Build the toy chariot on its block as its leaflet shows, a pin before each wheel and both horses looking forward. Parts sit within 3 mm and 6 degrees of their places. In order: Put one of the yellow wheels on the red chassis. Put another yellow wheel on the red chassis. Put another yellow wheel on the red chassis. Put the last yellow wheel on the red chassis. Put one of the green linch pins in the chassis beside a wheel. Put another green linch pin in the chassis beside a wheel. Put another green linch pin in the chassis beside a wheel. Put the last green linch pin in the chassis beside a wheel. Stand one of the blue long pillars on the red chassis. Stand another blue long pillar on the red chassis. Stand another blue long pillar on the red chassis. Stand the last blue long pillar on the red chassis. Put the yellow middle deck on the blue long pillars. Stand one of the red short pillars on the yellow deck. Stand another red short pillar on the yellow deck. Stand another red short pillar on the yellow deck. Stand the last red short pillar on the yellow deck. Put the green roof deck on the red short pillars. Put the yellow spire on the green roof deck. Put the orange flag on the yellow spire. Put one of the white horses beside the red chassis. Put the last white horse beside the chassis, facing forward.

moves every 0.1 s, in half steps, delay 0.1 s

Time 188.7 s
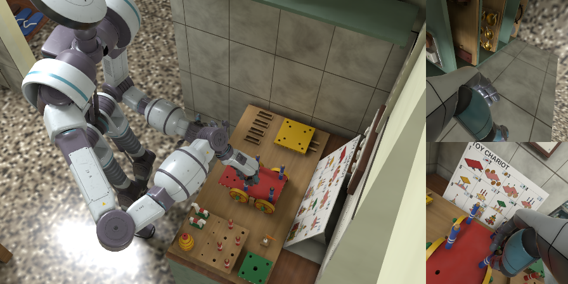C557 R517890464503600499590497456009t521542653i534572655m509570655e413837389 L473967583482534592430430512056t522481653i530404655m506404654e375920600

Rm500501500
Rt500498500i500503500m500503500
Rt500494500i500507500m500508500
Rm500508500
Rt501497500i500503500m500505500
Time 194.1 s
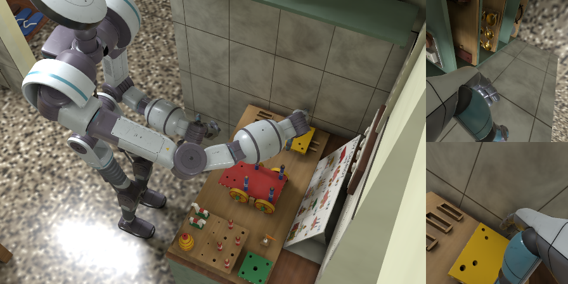C557 R572917533500600500541500591119t521474645i529641646m506642647e466847456 L473967583482534592430430512056t522481653i530404655m506404654e375920600

R501520506e503502510
R501538508e501510521
R501544508e500514523
R502530504
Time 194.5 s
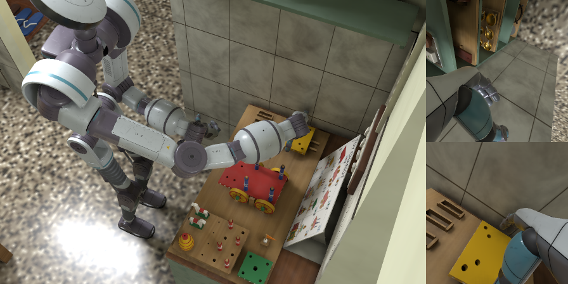C557 R572923534499600501541500591119t521474645i530641646m506642647e466849459 L473967583482534592430430512056t522481653i530404655m506404654e375920600

R502516501
hold
hold
Rt500502501i500499501m500498501
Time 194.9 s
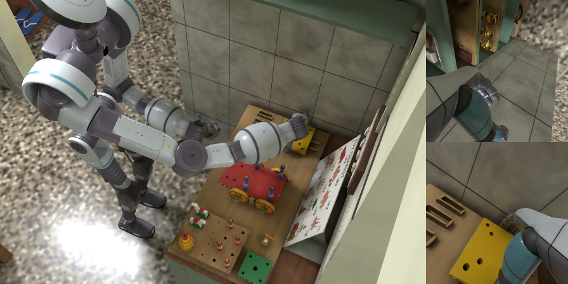C557 R572925534500600501541500591119t521474645i529641646m506642647e466850460 L473967583482534592430430512056t522481653i530404655m506404654e375920600

Rt500505502i500496503m500495503
Ri500495503m500495503
Rt500503502i500494503m500496503
Ri500499500m500496503
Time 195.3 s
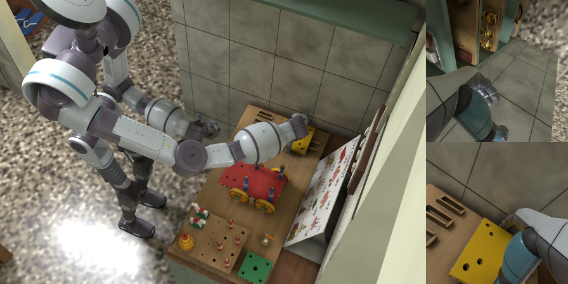C557 R572925535500600501541500591119t521478647i529638649m506637650e466850460 L473967583482534592430430512056t522481653i530404655m506404654e375920600

Rt500497498m500495503
Rt500500499i500499500m500499500
Rt500507502i500495502m500498499
Rt500514505i500491504m500496500
